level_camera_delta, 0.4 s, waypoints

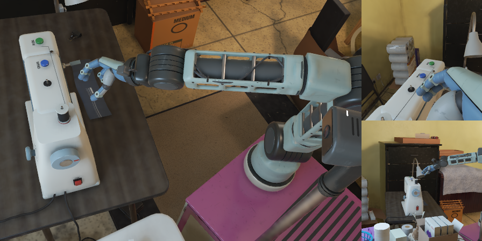R -112 720 560, -62 71 -33, -47 0 88, 51, tips 12 7 104, 20 71 105, 6 71 106, -8 34 56, -18 33 50. Camera 1093, 13 82 55, 99 -15 0

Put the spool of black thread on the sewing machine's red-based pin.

R510487505500500501499t500500500i500500500m500500500r500500499l500500500
